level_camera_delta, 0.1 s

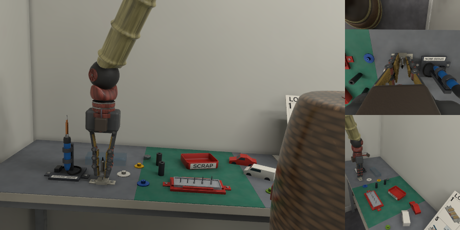R -183 352 798, 0 100 0, -100 0 -6, 20. Camera 1197, 2 21 98, 100 -7 0

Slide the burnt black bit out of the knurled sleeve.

R500501502500500500490
